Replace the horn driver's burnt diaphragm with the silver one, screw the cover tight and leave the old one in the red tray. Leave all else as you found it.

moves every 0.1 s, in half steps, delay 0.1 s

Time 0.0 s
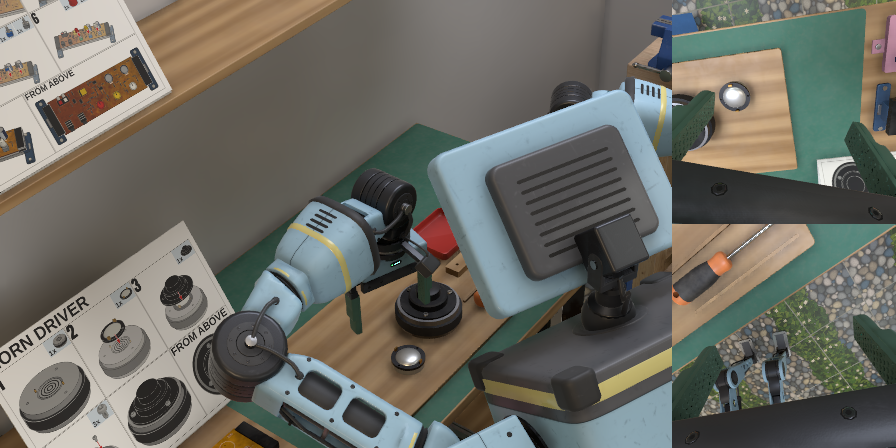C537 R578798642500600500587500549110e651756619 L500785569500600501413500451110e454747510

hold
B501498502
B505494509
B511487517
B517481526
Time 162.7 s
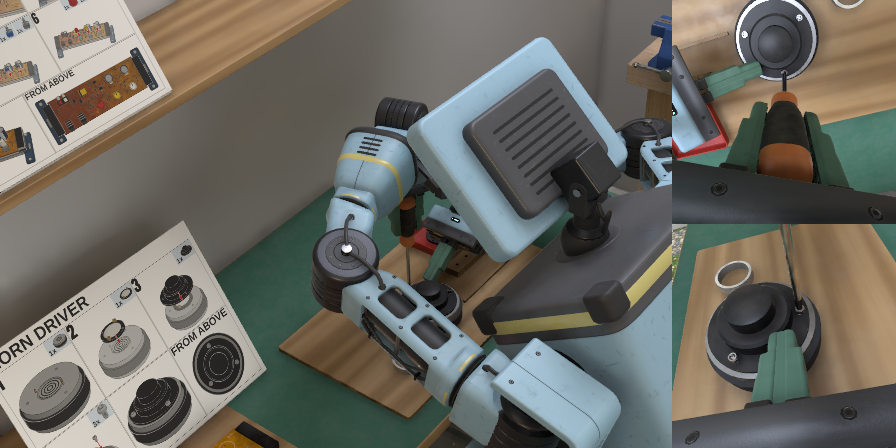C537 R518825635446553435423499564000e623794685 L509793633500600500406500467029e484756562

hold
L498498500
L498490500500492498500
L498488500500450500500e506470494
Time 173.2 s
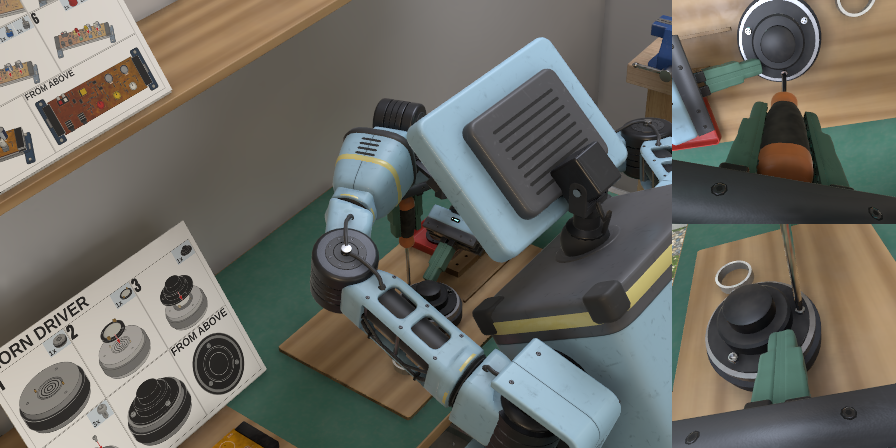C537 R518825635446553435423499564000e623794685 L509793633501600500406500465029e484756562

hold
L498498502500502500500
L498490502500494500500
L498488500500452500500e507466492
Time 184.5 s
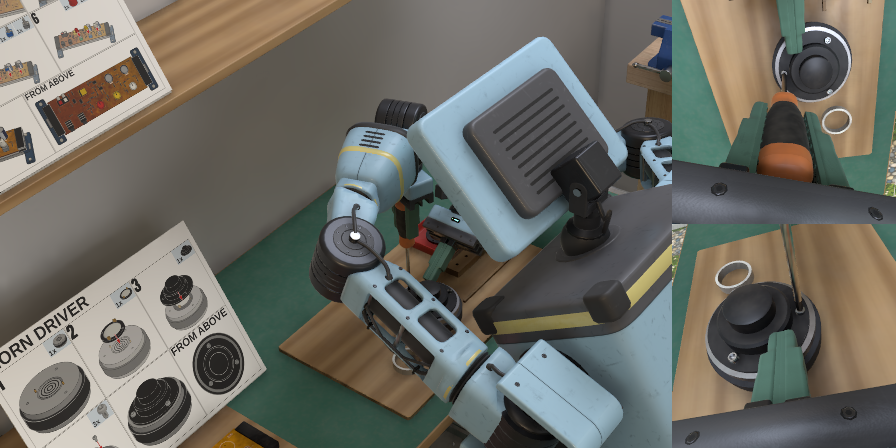C537 R518825635446553435423499564000e623794685 L509793633500600500549500413029e485750560

L500502504500488500500
L500498504
L500486502
L498476500502492500500
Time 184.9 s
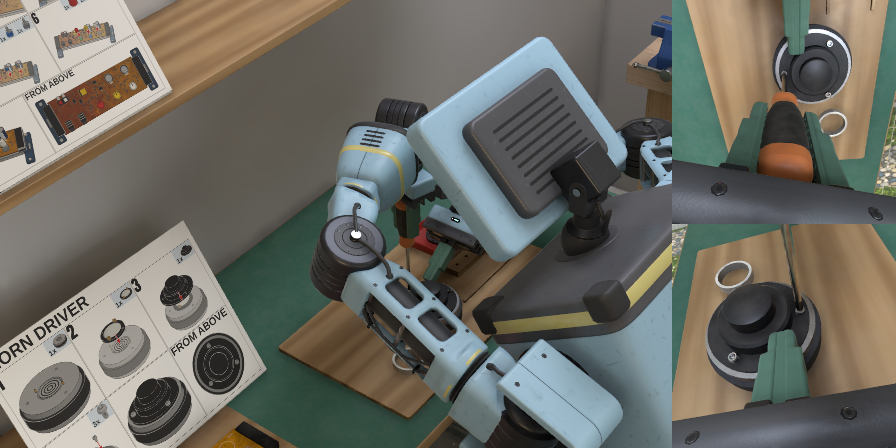C537 R517825635446553435423500564000e623794685 L509792633500600500553500415029e486749560

L494482498502460500500
L491494491500424500500
L488500479500408500500e492476475
L486500469500404502500
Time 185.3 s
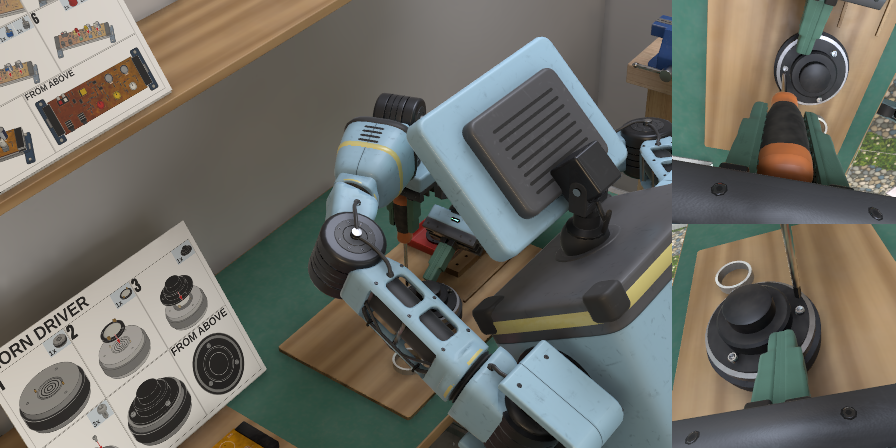C537 R517825635446553435423500564000e623794685 L508790631500600501586501448029e485745557

L489498459500404502500
L500498452500402500500
L514500453500402500500
L525500458498402500500e502464468
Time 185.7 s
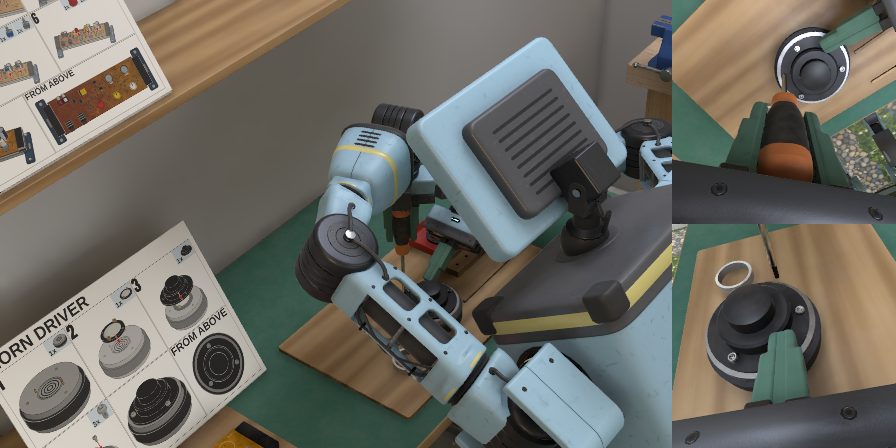C537 R517825635446553435423500564000e623794685 L508790621499600501598501518029e482740548

L530500470498404500500e514460479
L532500480500402500500e515468487
L527500490500404500500e500502502
L518500495500404500500e485532513
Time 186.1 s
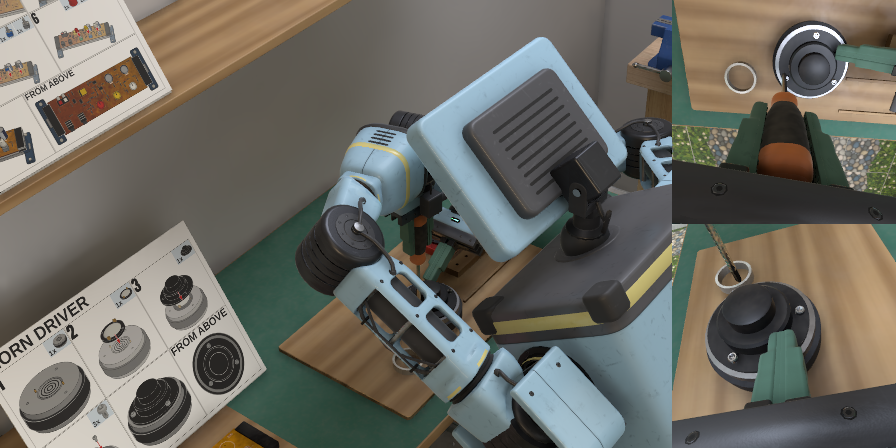C537 R518825635446553435423499564000e623794685 L515790616499600500563501578029e484734546

L508502499500402500500e489522509
L500506500498402500500e498508506
L500504500498402500500e500502502
L500506502500410502500
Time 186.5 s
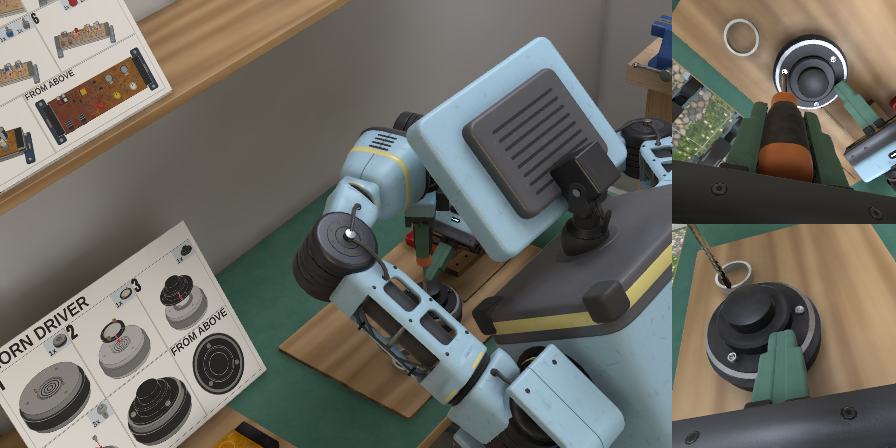C537 R517825635446553435423499564000e623794685 L516790616500600498495502600029e482738547

L500504502500444502500
L500500500500480500500
L498500500
hold
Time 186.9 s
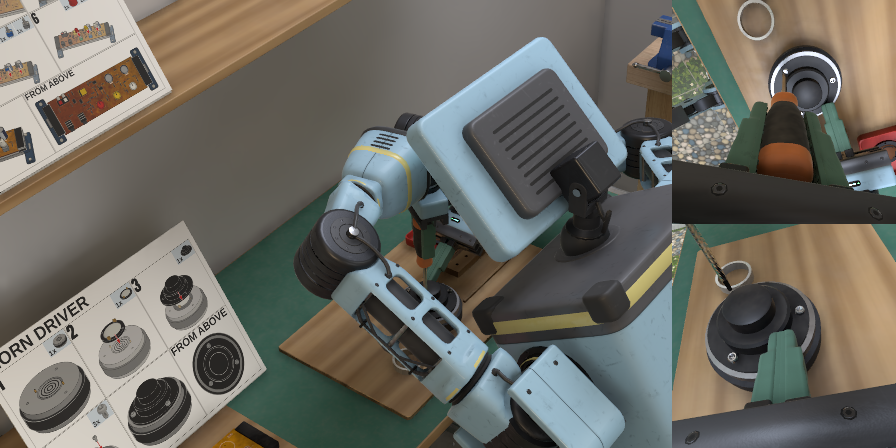C537 R517825635446553435423499564000e623794685 L516791616500600499471501596029e483736546

L498500502500500500500
hold
L500504502
L500514500
L498516500500526500500
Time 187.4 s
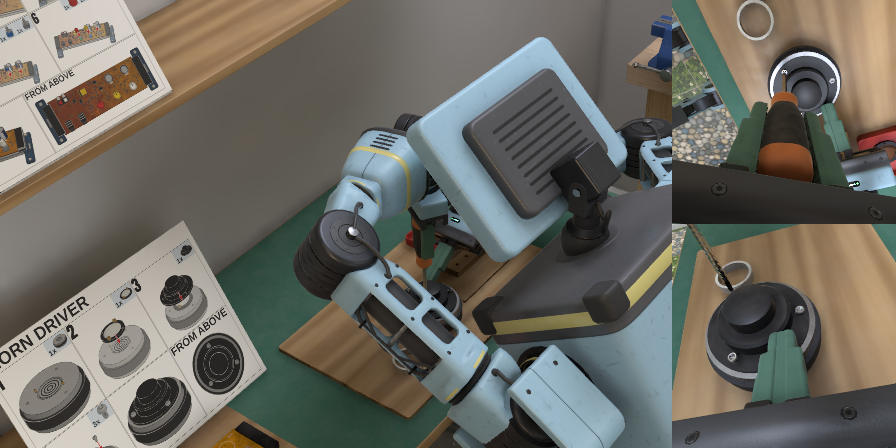C537 R517825635446553435423499564000e623794685 L516792616500600499471501596029e483737547

L498510502500574500500
L498506502500608500500
L498506502500622500500
L498506502500622498500
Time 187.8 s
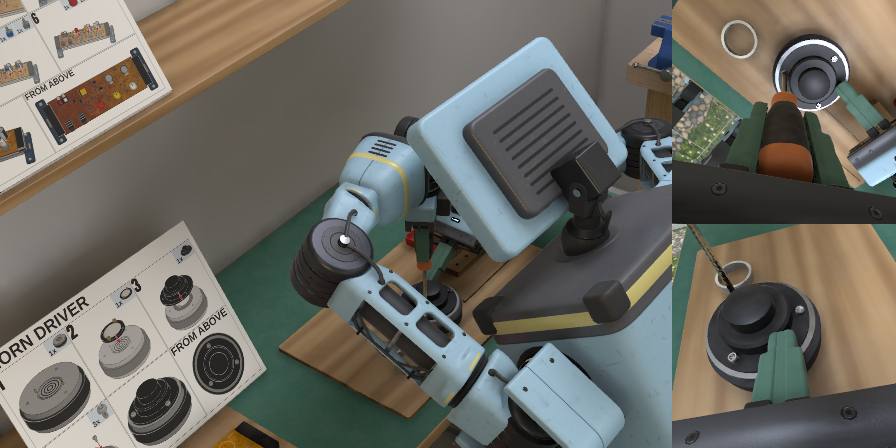C537 R518825635446553435423499564000e623794685 L516793616499600499537501593029e480743548

L498506502500622500500
L498508502500622500500e490526505
L498508502500624500500e492524505
L498508502500622498500e490530505
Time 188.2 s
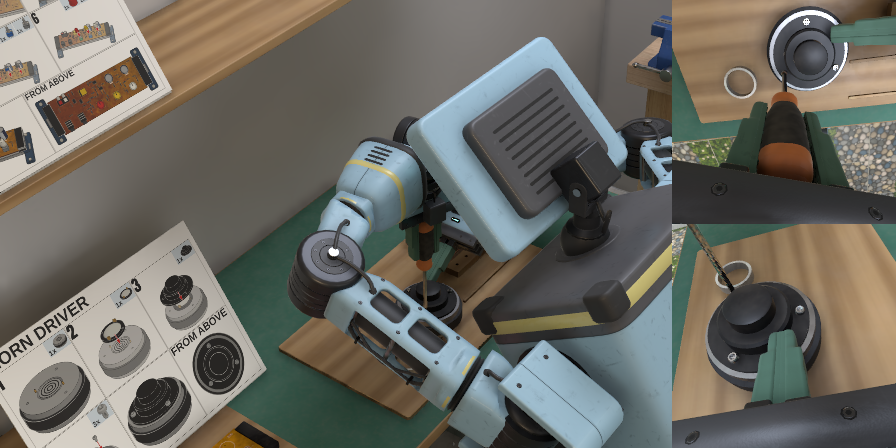C537 R518825635446553435423499564000e623794685 L516793616499600500596501529029e478748550

L498508502500624498500e490532505
L498508502500624498500e492528505
L498508502502624500500
L498508502502622500500
